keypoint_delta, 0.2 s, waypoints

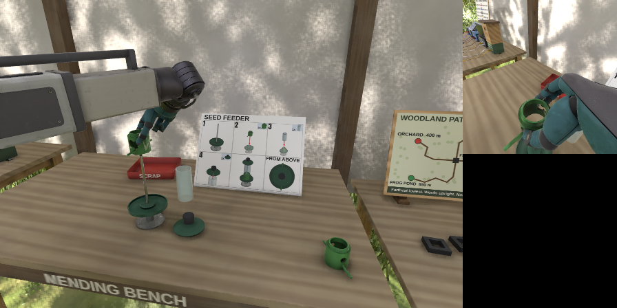R -259 222 716, -54 82 -17, -29 1 96, 51, tips 15 11 123, 24 77 123, 6 77 123, -8 28 66, -17 30 57. Base. Camera 507, 0 36 93, 100 1 0

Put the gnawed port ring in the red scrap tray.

R492487541483500528506500504t500519497i499488499m500487497r500501497l501500501 B500501500
